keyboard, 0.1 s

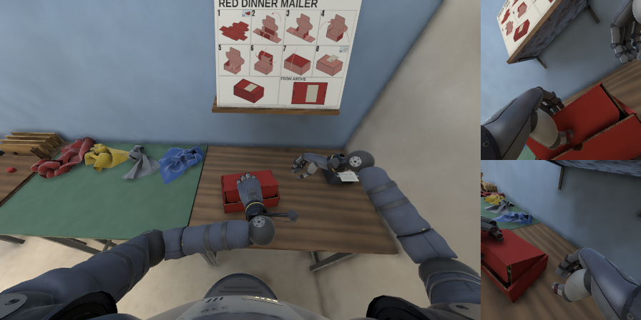R 235 537 397, -42 90 -9, -39 -9 92, 16, tips 15 32 125, 21 62 125, 4 62 125, -13 63 122, -28 65 109. L 41 545 331, -8 85 53, 12 53 -84, 45, tips 16 -16 124, 21 -76 125, 4 -76 125, -13 -74 122, -27 -74 109. Base. Head 1 49. Camera 1545, 0 75 66, 100 0 0

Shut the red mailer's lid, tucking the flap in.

L> d1 f1 s2 i1 x2
